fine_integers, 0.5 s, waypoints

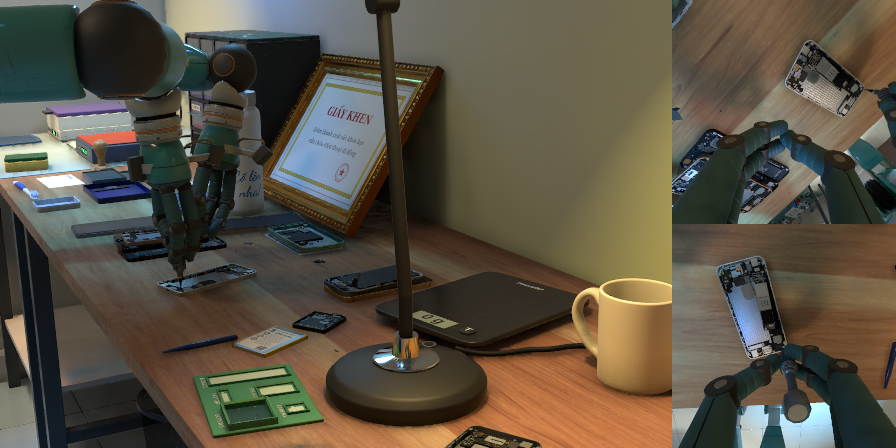R 501 -108 61, 7 -7 -99, 8 -99 8, 4, tips 0 -11 145, 12 8 146, -12 12 145. L 581 20 57, -28 -12 -95, -70 -65 29, 0, tips 0 4 145, 12 -4 146, -12 -5 146. Base. Camera 172 -1256 391, 43 87 -25, 90 -45 -2
50146,-10801,6148,30593,1266,1040,368,0,-1062,14468,1152,825,14608,-1151,1207,14543,58124,2008,5668,26472,-11707,-3095,0,0,427,14460,1151,-394,14617,-1152,-511,14590,0,0,0

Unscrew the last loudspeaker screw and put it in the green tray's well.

50146,-10801,5948,30592,1267,1026,0,0,896,13415,1152,-126,14156,-1152,-843,13540,58048,2010,5649,26578,-11626,-3005,0,0,334,14390,1152,-258,14552,-1151,-408,14547,53,0,2
